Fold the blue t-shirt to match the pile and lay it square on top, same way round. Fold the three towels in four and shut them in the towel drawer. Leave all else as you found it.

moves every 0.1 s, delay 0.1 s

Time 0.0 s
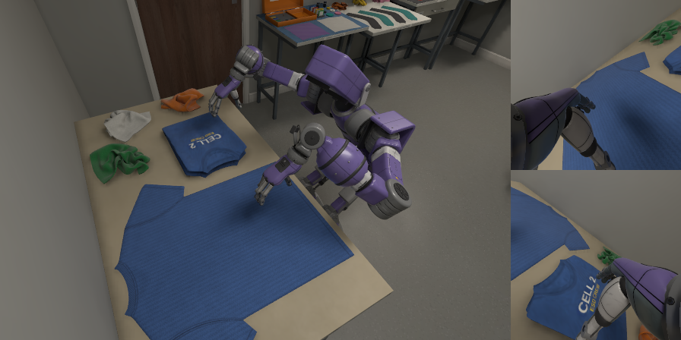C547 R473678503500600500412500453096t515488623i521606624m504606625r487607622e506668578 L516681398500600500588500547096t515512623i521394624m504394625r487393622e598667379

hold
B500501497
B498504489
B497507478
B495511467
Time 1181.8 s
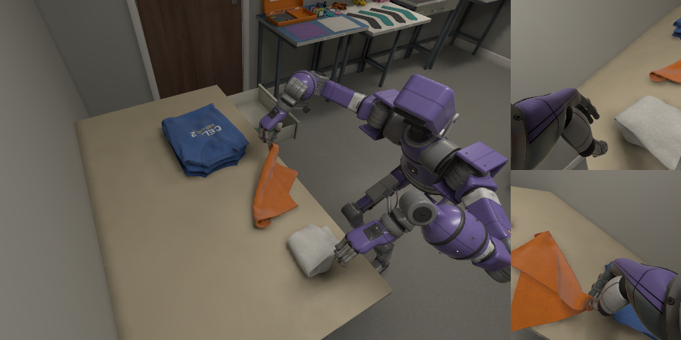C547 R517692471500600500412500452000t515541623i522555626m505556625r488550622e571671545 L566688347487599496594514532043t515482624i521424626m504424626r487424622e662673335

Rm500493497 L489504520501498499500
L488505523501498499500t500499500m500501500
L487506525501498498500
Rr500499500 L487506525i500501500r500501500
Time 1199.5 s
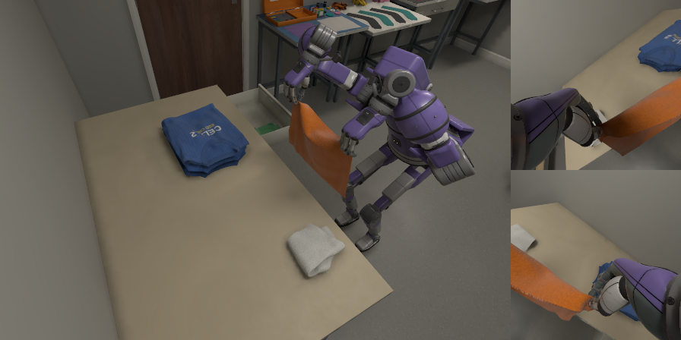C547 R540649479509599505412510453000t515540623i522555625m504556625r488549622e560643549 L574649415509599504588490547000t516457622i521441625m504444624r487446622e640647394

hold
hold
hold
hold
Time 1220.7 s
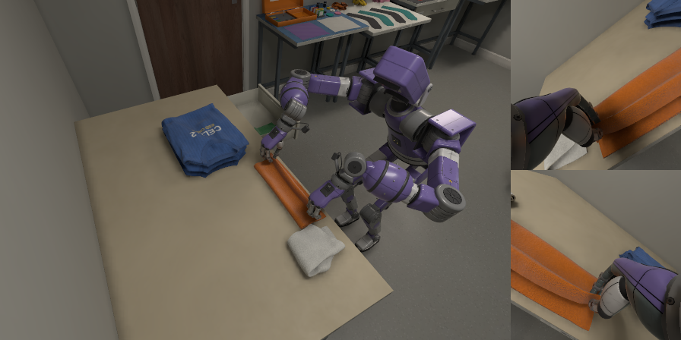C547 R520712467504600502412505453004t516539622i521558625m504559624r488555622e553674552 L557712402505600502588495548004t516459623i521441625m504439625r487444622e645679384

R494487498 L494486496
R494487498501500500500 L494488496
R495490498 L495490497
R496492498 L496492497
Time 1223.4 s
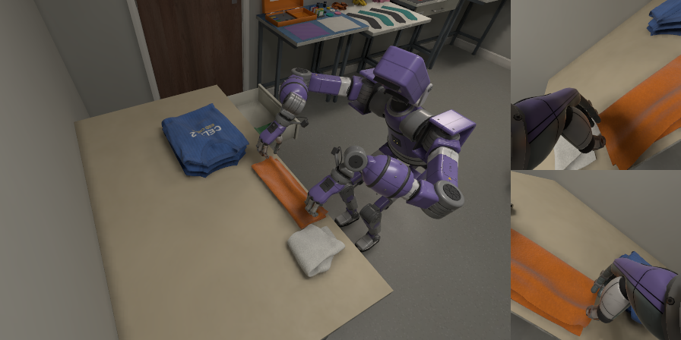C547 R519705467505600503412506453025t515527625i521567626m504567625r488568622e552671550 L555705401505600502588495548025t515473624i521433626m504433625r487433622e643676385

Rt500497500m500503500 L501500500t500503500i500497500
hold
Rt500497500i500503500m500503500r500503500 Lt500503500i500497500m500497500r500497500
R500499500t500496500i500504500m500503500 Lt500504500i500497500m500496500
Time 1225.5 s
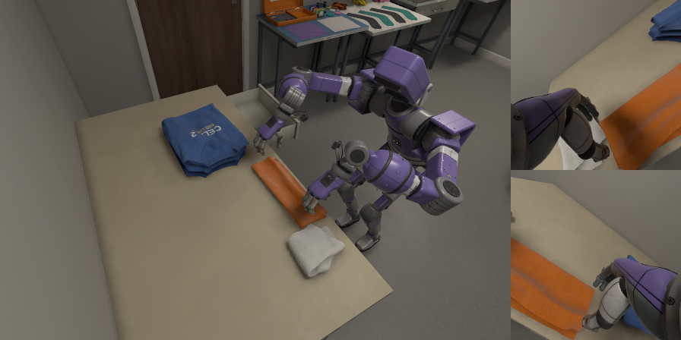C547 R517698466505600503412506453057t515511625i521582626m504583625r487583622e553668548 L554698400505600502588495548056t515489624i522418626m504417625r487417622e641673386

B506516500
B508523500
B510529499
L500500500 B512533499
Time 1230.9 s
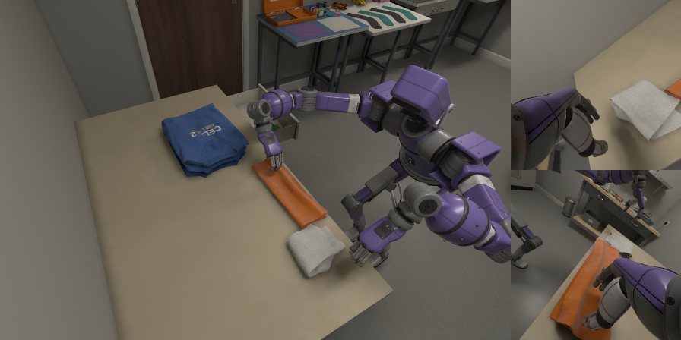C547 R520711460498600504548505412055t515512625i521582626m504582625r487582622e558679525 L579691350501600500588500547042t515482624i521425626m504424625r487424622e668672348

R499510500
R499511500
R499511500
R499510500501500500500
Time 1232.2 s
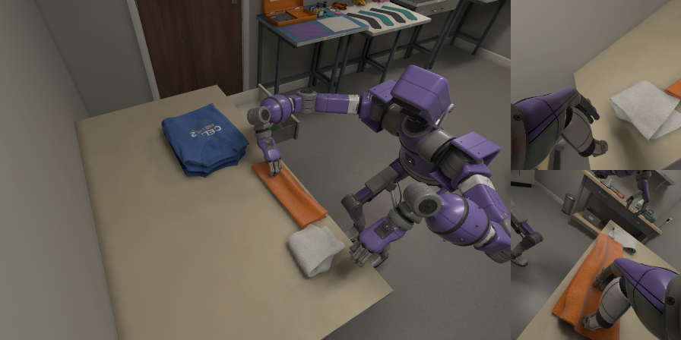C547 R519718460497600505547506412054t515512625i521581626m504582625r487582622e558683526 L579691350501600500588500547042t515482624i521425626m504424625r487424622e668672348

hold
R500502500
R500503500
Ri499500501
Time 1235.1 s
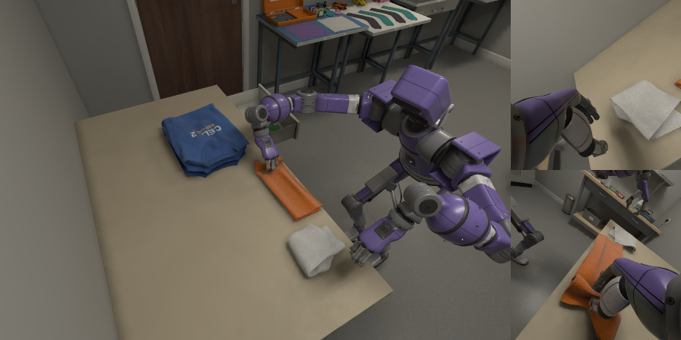C547 R517719464497600504547505412009t516540621i521564625m504565624r488562622e558683527 L579691350500600500588500547042t515482624i521425626m504424625r487424622e668672348

Ri500488497m500495499
R498503503t501512496r500498499
R498504504m501495498
R498504504t501513495i499488496m501494498
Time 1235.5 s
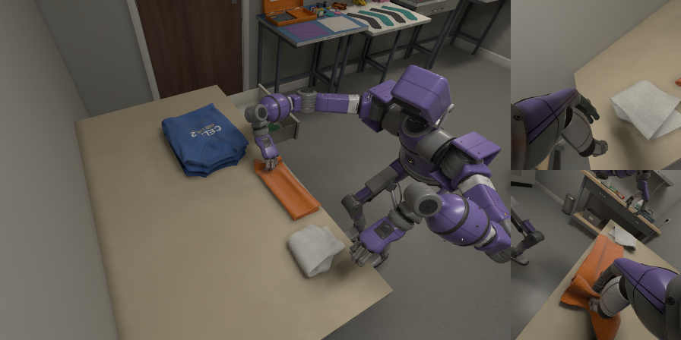C547 R517719465497600504547505412008t516540622i521563625m504563625r487560622e558683527 L579691350500600500588500547042t515482624i521425626m504424625r487424622e668672348

Rr500498500
R498504503
R498503504
hold
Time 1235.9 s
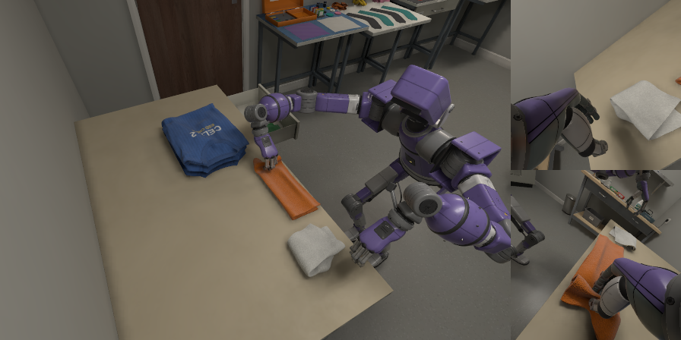C547 R517719465497600504547505412008t516540622i521563625m504563625r487559622e559683528 L579691350500600500588500547042t515482624i521425626m504424625r487424622e668672348

R499504502t501513495i500487496
hold
hold
R499504502
Rr500499500
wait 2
R500500501500500500500
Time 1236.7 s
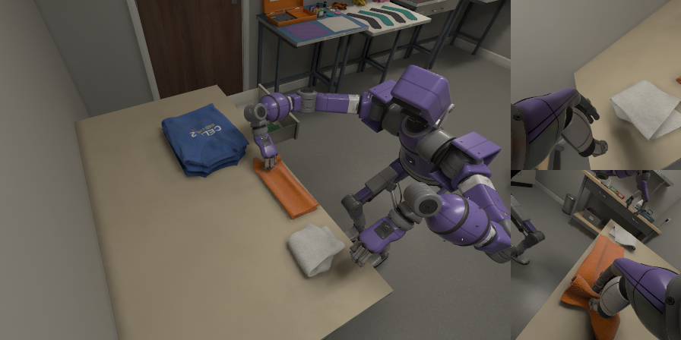C547 R516719466497600504547505412007t516540622i521562625m504563625r487558622e559683528 L579691350500600500588500547042t515482624i521425626m504424625r487424622e668672348

R500499501
R499499502t501514495
R499497502501500500500
R500495501m500494498
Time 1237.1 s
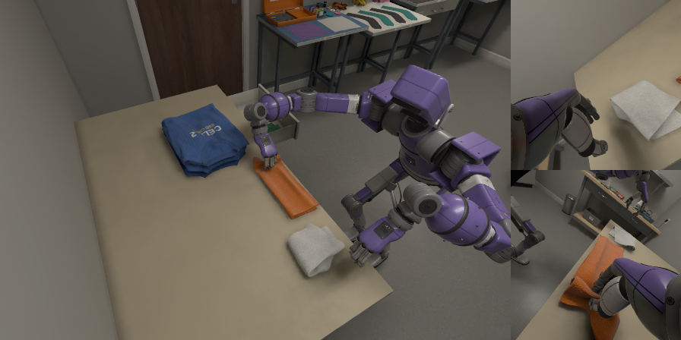C547 R516718466497600504547505412007t516540622i521562625m504562625r487558622e559683528 L579691350501600500588500547042t515482624i521425626m504424625r487424622e668672348

R500494500r500498500
R500495500i499488496
hold
Rr500499499
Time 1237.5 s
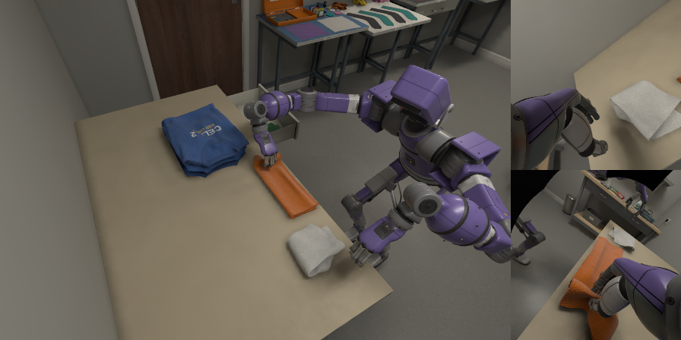C547 R516716467497600505547506412006t516540622i521561625m504562625r487557622e558682528 L579691350501600500588500547042t515482624i521425626m504424625r487424622e668672348

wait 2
R500496498t501515494
R501492497
R502487495501500501500i500487496
R504484493502500501500
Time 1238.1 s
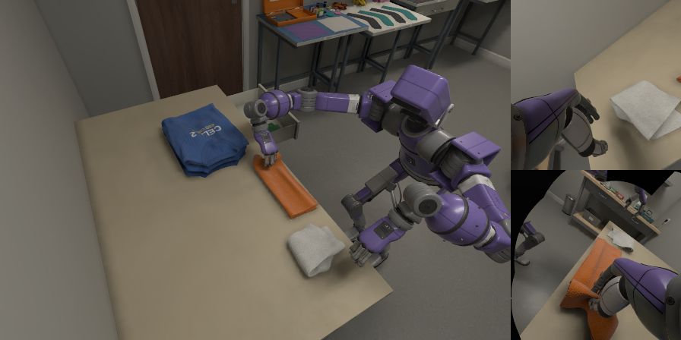C547 R516714466497600505547506412006t516540622i521561625m504562625r487557622e558681527 L579691350501600500588500547042t515482624i521425626m504424625r487424622e668672348

R506480490503500501500
R507477487503500501500m500494498r500499500
R508476485503500502500
R509477483504500502500
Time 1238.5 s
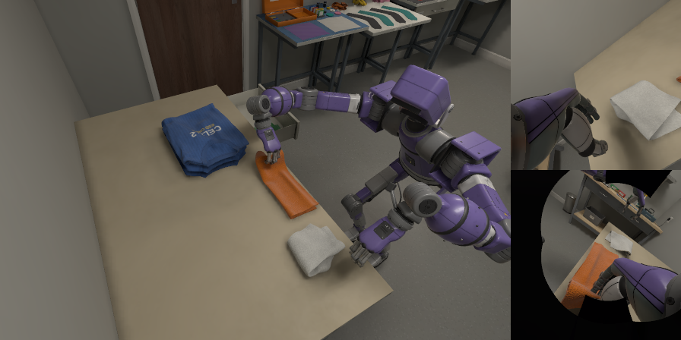C547 R519705462495599509547510412006t516540623i521561625m504561625r487557622e558677524 L579691350501600500588499547042t515482624i521425626m504424625r487424622e668672348

R510480482504500502500r500499500
R511483479505500503500
R512487477506500503500e500485483
R514490475507499504500
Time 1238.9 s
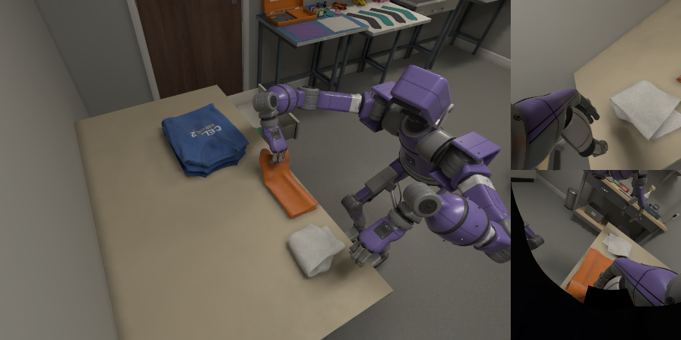C547 R523697454492598515546517413006t516540623i521561625m504561625r487557622e557673518 L579691350501600500588499547042t515482624i521425626m504424625r487424622e668672348

R515493474507500504500
R515496474507500504500
R514499475508500505500
R514502475509500505500
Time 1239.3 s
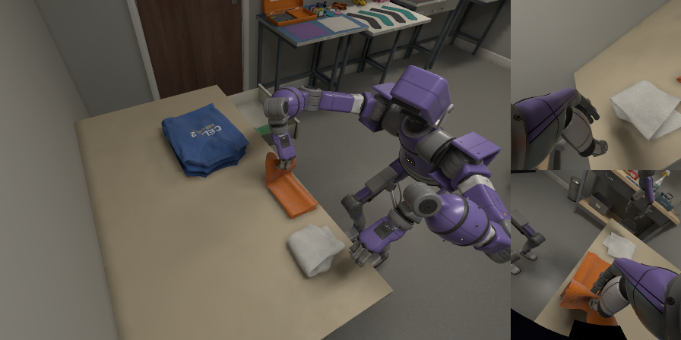C547 R528695444486596525545529415006t516540623i521560625m504561625r487556622e557668509 L579691350501600500588500547042t515482624i521425626m504424625r487424622e668673348

R514507475510500505500r500499500
R513511476510500505500
R512515477510500506500t502516494i499488496
R512516479510500506500
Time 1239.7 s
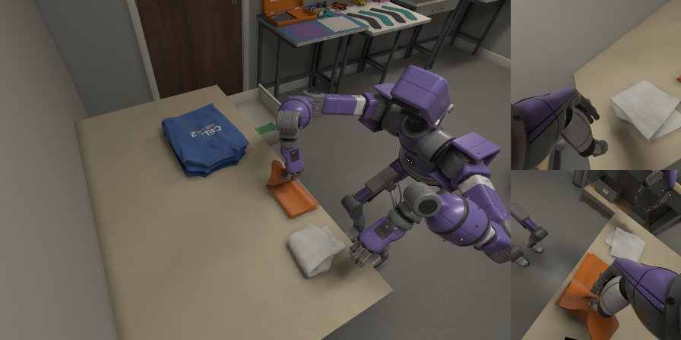C547 R533697436481591537543542420005t516540623i521560625m504561625r487556622e558666498 L579691350501600500588500547042t515482624i521425626m504424625r487424622e668673348

R510516483508500505500m500494498
R507515487506500504500
R505513490505499503500r500499500 L500500500
R504510493504499502500t502517493i499488495
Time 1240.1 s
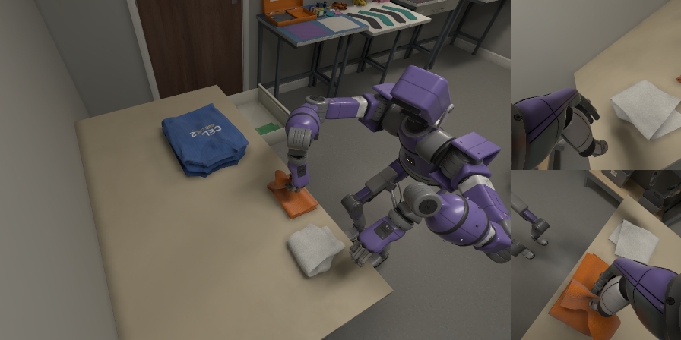C547 R537704428474584548539555426005t516540623i521559625m504560625r487556622e560667489 L579691350501600500588500547042t515482624i521425626m504424625r487424622e668673348

R502505496502500501500
hold
Ri500488496
hold
hold
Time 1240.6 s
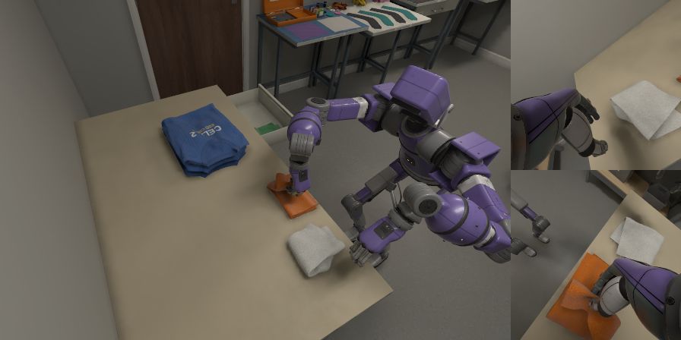C547 R537706427473582550539557428005t515540623i521559625m504560625r487555622e561667486 L579691350501600500588500547042t515482624i521425626m504424625r487424622e668673348

R501501499501500500500
R502501497502500501500e502497495
R503502495502500501500e503495493
R504501493503500502500
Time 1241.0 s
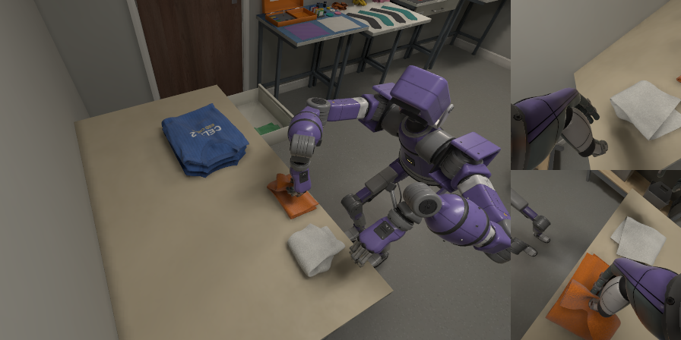C547 R538706426472581552538559429005t516540623i521559625m504560625r487555622e561667485 L579691350501600500588499547042t515482624i521425626m504424625r487424622e668673348

R505502491504500502500
R506503490505500503500
R506503490504500502500
R505502492504499502500 L500500500500500501500
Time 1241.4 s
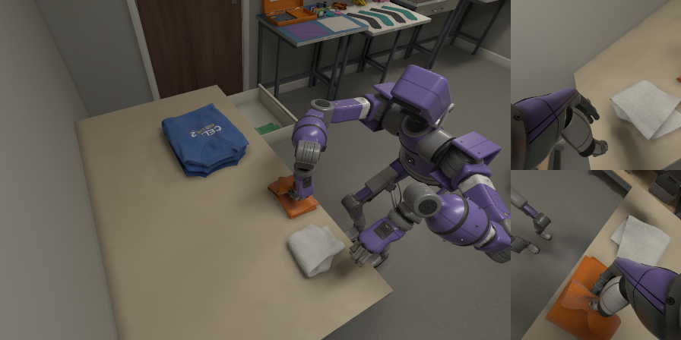C547 R540707423470577556536564432005t515540623i521559625m504560625r487555622e564666480 L579691350501600500588499547042t515482624i521425626m504424625r487424622e668672348

R503502494
R502501496502500501500
hold
R501500499
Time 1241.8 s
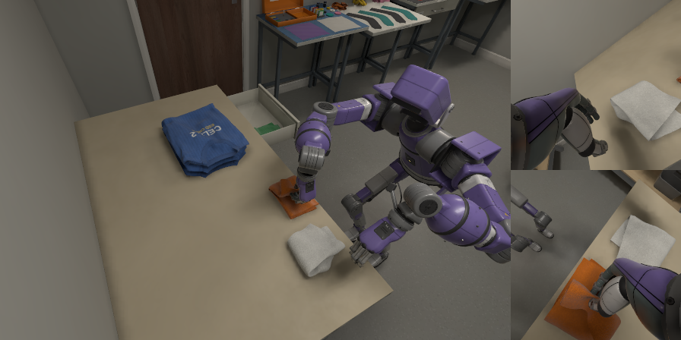C547 R541708421469575559536567435005t516540623i521559625m504560625r487555622e566666475 L579691350500600500588500547042t515482624i521425626m504424625r487424622e668672348

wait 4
Rt502516494
hold
Rt501514495i499490497
Rt500506498i500495498m500498499r500502500
Rt500497500i500500499m500500501r500505500
Rt500494501i500502500m500501501r500506500
Rt500494501
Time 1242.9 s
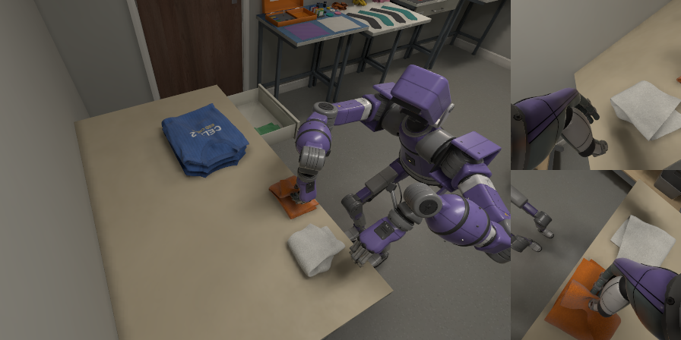C547 R541707421469574559536567435006t515539624i521559625m504560625r487556622e566666475 L579691350500600500588500547042t515482624i521425626m504424625r487424622e668672348

Rt500496501
R500500499t500495500i500503500m500503499r500504500
Rt500497500
Rm500503500
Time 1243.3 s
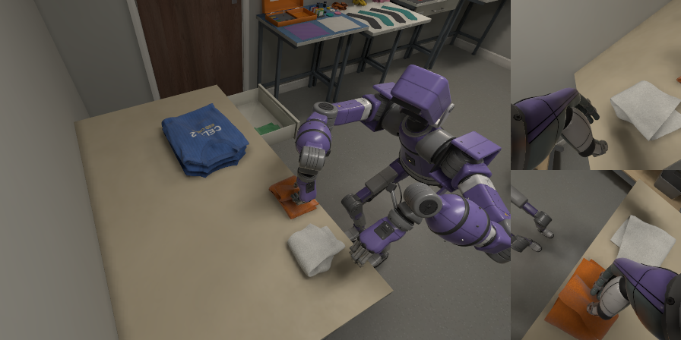C547 R541707420469574559536567435015t515531625i521562625m504561625r487562622e566666475 L579691350500600500588500547042t515482624i521425626m504424625r487424622e668672348

hold
Rt500497500i500503500m500504500r500503500
Ri500503500
hold
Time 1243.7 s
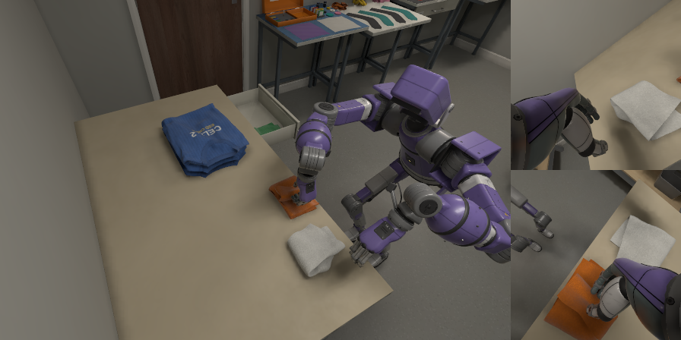C547 R541707420469574559536567435020t515529625i521564625m504564625r487565622e566666475 L579691350500600500588500547042t515482624i521425626m504424625r487424622e668672348

hold
Rt500496500i500504500m500503500r500504500
R500499499
hold
hold
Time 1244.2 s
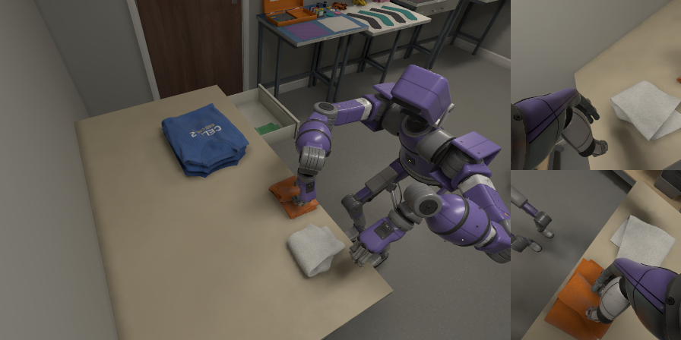C547 R541707420469574559536567435030t515524625i521570625m504570625r487570622e566666475 L579691350500600500588500547042t515482624i521425626m504424625r487424622e668672348

Rt500496500i500503500m500504500r500503500
R501500499t500497500i500503500
R501500499500500501500t500496500i500504500m500504500r500504500
R501499499t500496500i500504500m500504500r500504499
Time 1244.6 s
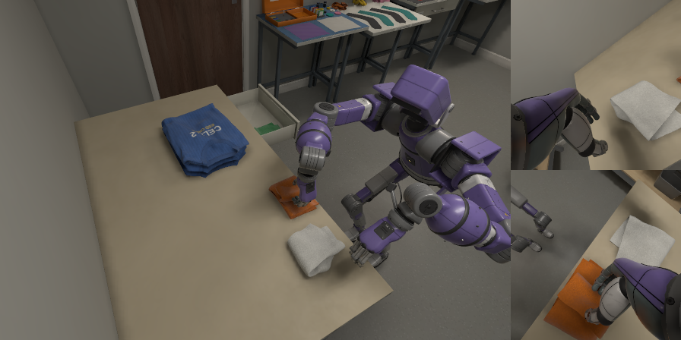C547 R541707420469574559536567435037t515521625i521573625m504573625r487573622e566666474 L579691350500600500588500547042t515482624i521425626m504424625r487424622e668672348

R501498497499500500500t500496500i500504500m500504500r501504499
R503496493497500498500t500495500i500504500m500504500r501504500
R506494490496500498500i500504500m500503500r500504500
R507492488497500498500t500497500m500503500r500503500
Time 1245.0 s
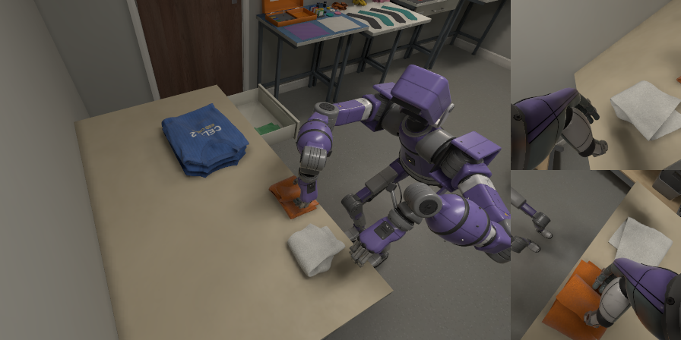C547 R542706418469576558536565433047t515516625i521578625m504578625r488578621e567665474 L579691350500600500588500547042t515482624i521425626m504424625r487424622e668672348

R507491487497500498500t500496500i500503500m500503500r500503500
R507489487496500498500
R506488490495500498500i500502500m500502500r500502500
R503486494494500497500
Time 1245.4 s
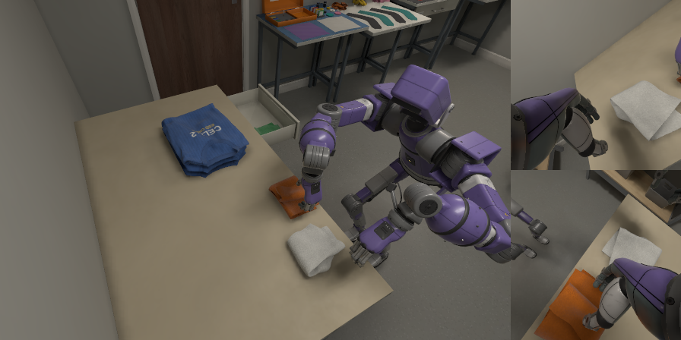C547 R545703413471579554538561430055t515512625i521581625m504582625r488582622e569664470 L579691350500600500588500547042t515482624i521425626m504424625r487424622e668672348

R502485496492500496500i500501500
R500484498491500495500
R500485500492500495500
R500487500494500496500
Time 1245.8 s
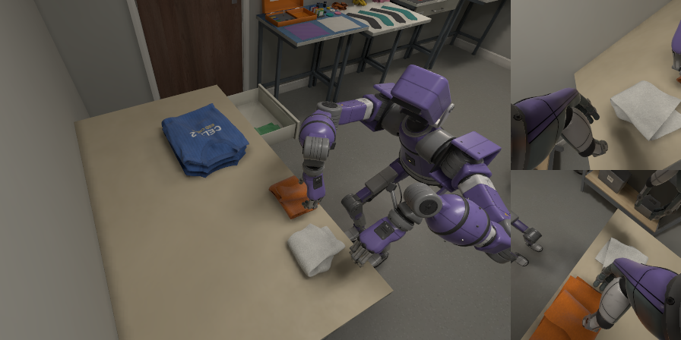C547 R546697411475586545540551424057t515511625i521583625m504583625r488583621e568662472 L579691350500600500588500547042t515482624i521425626m504424625r487424622e668672348

R500490500495500497500
R500492500496500498500
R500494501497500499500
R500497500
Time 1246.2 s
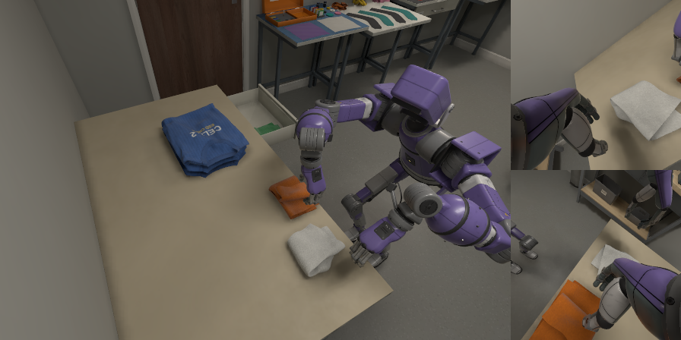C547 R546693411479590538543543421057t515511625i521583625m504583625r488583621e567661475 L579691350500600500588500547042t515482624i521425626m504424625r487424622e668672348

hold
hold
hold
R499501501499500499500t500499500i500501500m500501500r500501500
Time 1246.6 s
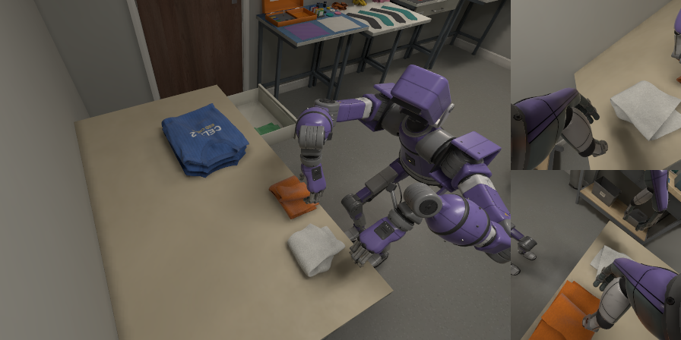C547 R546692411479591537543542420057t515511625i521583625m504583625r488583621e567661475 L579691350500600500588500547042t515482624i521425626m504424625r487424622e668672348

R499502502497500498500t500497500i500503500m500503500r500503500
R497503504495500497500
R496504505494500496500i500502500r500502500
R496504506492500495500t500496500i500504500m501504500r500504500e490507519
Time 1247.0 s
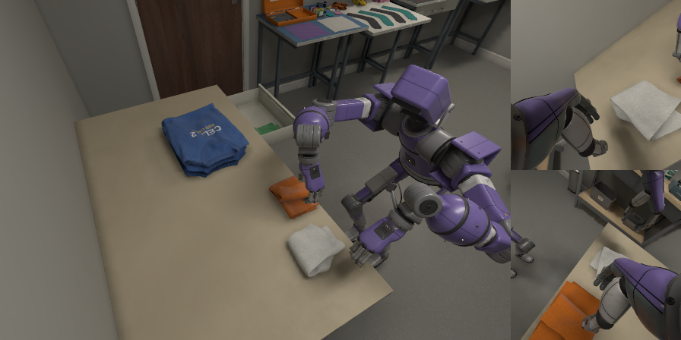C547 R546693411482592534544538419061t515509625i521585625m503585625r488585621e565662478 L579691350500600500588500547042t515482624i521425626m504424625r487424622e668672348

R495505507490500495500i500503500m501503500r500503500
R494506509490500494500t501494500i500505500m500505500r500505500
R494506508490500494500t501497500i500503500m500503500r500503500
R494506508490500494500t500494500i500506500m500506500r500506500 L500500500
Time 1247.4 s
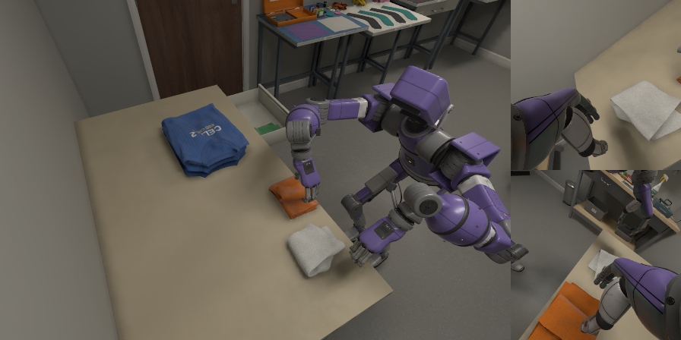C547 R544695414488597521546525415069t515505625i521589626m504589625r488589622e561667486 L579691350500600500588500547042t515482624i521425626m504424625r487424622e668673348

R494506508489500494500t500497500i500503500m500503500r500503500
R494506508489500494500t500494500i500506500m500506500r500506500
R494507508490500494500t500497500i500503500m500503500r500503500
R495507508490500494500t500494500i500505500m500506500r500506500
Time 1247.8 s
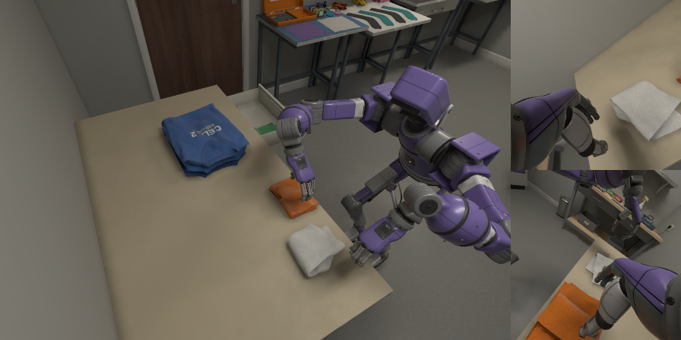C547 R542697416496600507548508412081t515499625i521595626m504595625r487595622e558673494 L579691350500600500588500547042t515482624i521425626m504424625r487424622e668673348

R494507508489500494500t500497500m500503500r500503500
R494506508489500494500t500495499i500505499m500506500r500506500
R494507508490500494500m500504500r500504500
R495506507492500495500t500496499i500504499m500505500r500505500
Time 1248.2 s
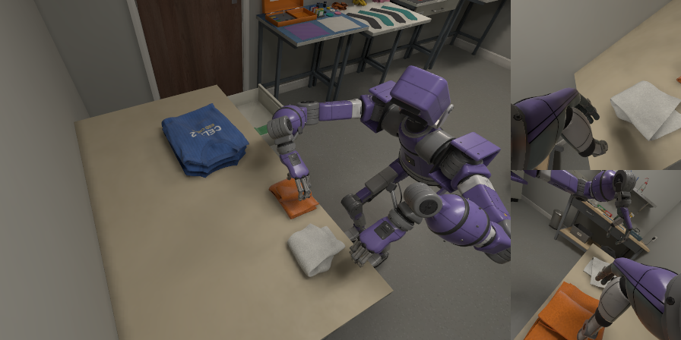C547 R540700419506599490547488413094t515492624i521602625m504602625r487602622e557680502 L579691350500600500588500547042t515482624i521425626m504424625r487424622e668673348

R496505505493500496500t500498500i500501500m500501500r500501500
R497503504494500497500t500497499i500503499m500503500r500502500
R498503503496500497500i500502500
hold
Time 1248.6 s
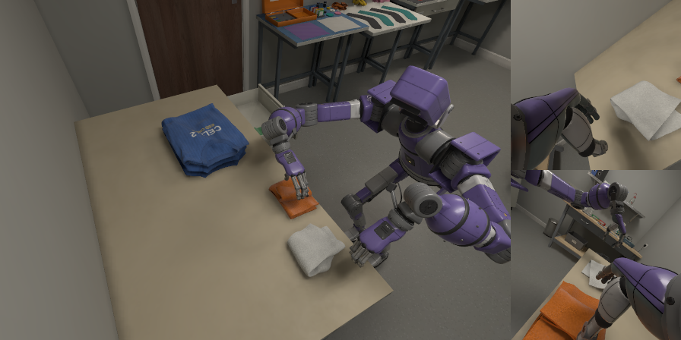C547 R538702421511597480546477414096t515489623i521605624m504605625r487606622e557686506 L579691350500600500588500547042t515482624i521425626m504424625r487424622e668673348

Rr500501500
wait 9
R500502500
R500504500
R500507500e501501504
